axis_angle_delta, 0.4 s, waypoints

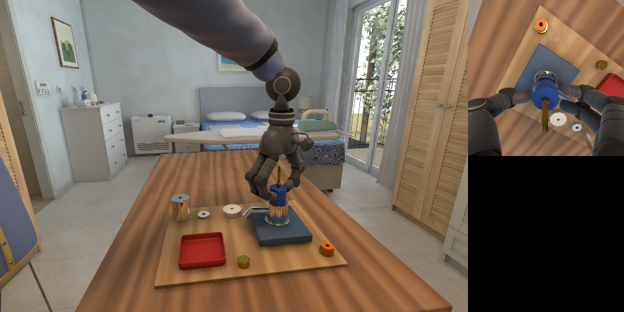R 836 88 930, -1 0 -100, -83 -56 0, 48, tips 0 -36 159, 15 35 160, -15 35 160. Base. Camera 699 -468 1197, 5 96 -28, 100 -5 -1

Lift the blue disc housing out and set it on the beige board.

position: -0.1 0.0 -0.2; rotation: 0.88 -0.21 0.43 0.1; gripper: 3.9; thumb: 0.0 0.7 0.0; index: 0.0 -0.8 0.0; middle: 0.0 -0.8 0.0
base: 0.0 0.0 0.0
